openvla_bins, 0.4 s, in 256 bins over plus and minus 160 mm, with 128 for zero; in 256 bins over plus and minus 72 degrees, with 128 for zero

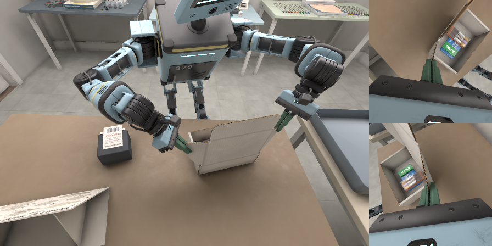R 10 87 579, 67 59 45, -20 73 -65, 2. L 331 15 610, -34 79 52, -64 -59 49, 2. Base. Camera 667, 3 -65 -76

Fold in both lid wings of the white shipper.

135 116 139 127 153 157 0 117 121 134 129 102 98 0 128 128 128
